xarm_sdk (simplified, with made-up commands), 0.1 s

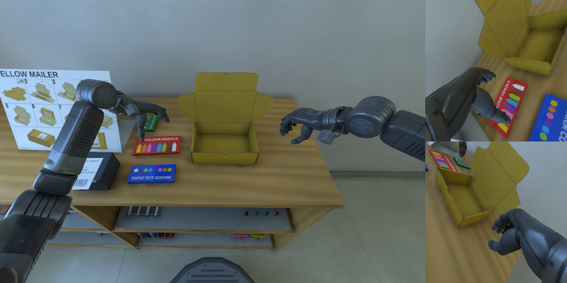R 489 -253 136, 14 8 -99, 82 55 17, 26, tips 15 26 124, 21 67 125, 4 68 126, -12 68 121, -28 70 109. L 550 207 111, -4 -6 -100, -82 57 0, 96, tips 15 12 123, 21 -106 124, 4 -107 125, -13 -107 122, -28 -101 104. Base. Head 0 47. Camera 88 -1 571, 66 0 -75, 0 -100 0
right.set_servo_cartesian([489.0, -252.7, 136.4, 170.5, 0.6, 123.7])
right.set_gripper_position(230)
right.move_thumb(15.0, 26.5, 124.4)
right.move_index(21.3, 67.1, 125.3)
right.move_middle(3.8, 67.7, 125.7)
right.move_ring(-12.2, 67.6, 121.2)
right.move_little(-28.1, 69.7, 109.1)
left.set_servo_cartesian([549.5, 207.5, 111.4, -180.0, -4.3, -125.0])
left.set_gripper_position(850)
left.move_thumb(14.8, 12.1, 122.8)
left.move_index(21.3, -105.6, 124.0)
left.move_middle(3.7, -106.6, 125.5)
left.move_ring(-12.6, -106.7, 121.8)
left.move_little(-27.6, -101.2, 103.9)
base.move(0.0, 0.0, 0.0)
head.move(0.0, 47.0)

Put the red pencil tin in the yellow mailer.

right.set_servo_cartesian([485.3, -257.7, 137.7, 170.1, 0.0, 119.6])
right.set_gripper_position(231)
right.move_thumb(14.5, 26.2, 123.6)
right.move_index(20.6, 67.0, 125.9)
right.move_middle(3.7, 67.9, 126.2)
right.move_little(-28.0, 69.8, 109.1)
left.set_servo_cartesian([553.1, 211.8, 112.3, -180.1, -4.2, -114.9])
left.move_thumb(14.9, 12.1, 122.8)
left.move_middle(3.8, -106.4, 124.7)
left.move_little(-28.2, -103.7, 102.6)
